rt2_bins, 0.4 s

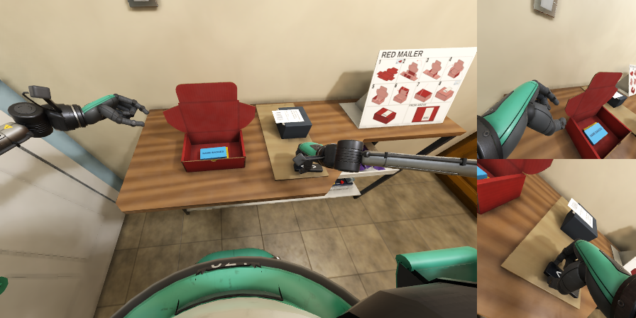R 410 -265 846, 0 0 -100, 100 0 0, 15, tips 15 25 124, 15 65 126, 7 44 67, -10 40 59, -21 39 54. L 542 254 997, 0 -82 -58, -98 12 -17, 18, tips 15 -23 125, 15 -70 126, 6 -44 75, -10 -40 66, -22 -39 59. Base. Head -6 49. Camera 112 -8 1329, 58 -6 -81, -10 -100 1

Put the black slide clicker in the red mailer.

0 128 128 135 128 130 128 255 129 132 126 129 124 126 128 128 126 128 128 128 128 129 127 128 128 128 128 128 128 207 128 128 128 128 128 128 128 128 128 128 128 128 128 128 128 128 128 128 128 128
